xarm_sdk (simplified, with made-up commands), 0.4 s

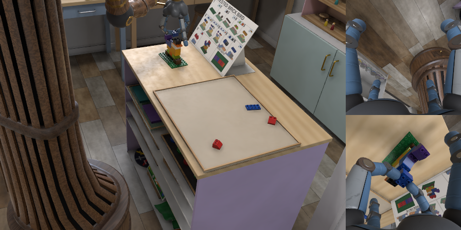R 720 -176 934, 0 0 -100, 82 -58 0, 25, tips 0 -22 162, 116 0 176, 0 23 162, -124 0 174. L 429 493 640, 0 0 -100, 85 -53 0, 195, tips 0 110 179, 110 0 179, 0 -110 179, -110 0 179. Base. Camera -848 -930 1787, 71 33 -62, 46 -89 5
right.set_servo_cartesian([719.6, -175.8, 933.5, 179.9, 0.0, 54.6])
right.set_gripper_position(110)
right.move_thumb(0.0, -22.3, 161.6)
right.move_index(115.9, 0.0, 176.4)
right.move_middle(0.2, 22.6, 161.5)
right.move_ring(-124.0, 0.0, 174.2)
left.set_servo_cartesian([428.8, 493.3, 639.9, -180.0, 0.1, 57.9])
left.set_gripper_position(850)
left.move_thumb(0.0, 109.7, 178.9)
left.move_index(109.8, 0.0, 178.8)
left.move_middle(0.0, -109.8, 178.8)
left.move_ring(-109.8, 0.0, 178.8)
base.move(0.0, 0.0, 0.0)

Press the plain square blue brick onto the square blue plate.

right.set_servo_cartesian([720.0, -176.6, 924.6, 179.9, 0.0, 54.6])
right.set_gripper_position(47)
right.move_thumb(0.0, -8.2, 151.3)
right.move_index(115.5, 0.0, 176.6)
right.move_middle(0.1, 1.3, 144.9)
right.move_ring(-129.3, 0.0, 170.4)
left.set_servo_cartesian([428.8, 493.2, 640.0, -179.9, 0.0, 57.9])
base.move(0.0, 0.1, 0.0)
